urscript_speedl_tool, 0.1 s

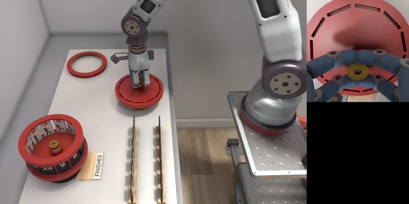R -51 686 762, 0 100 0, -25 0 97, 0, tips 19 -6 129, 18 4 129, -18 5 130, -18 -5 130. Base. Camera 807, 0 72 70, 100 0 0

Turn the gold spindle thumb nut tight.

speedl(in_tool([0.000, 0.000, 0.000, 0.00, 0.00, 1.97]), a=5)
rq_move(255)
set_thumb([0.000, 0.000, 0.000])
set_index([0.000, 0.000, 0.000])
set_middle([0.000, 0.000, 0.000])
set_ring([0.000, 0.000, 0.000])
set_base([0.000, 0.000, 0.00])
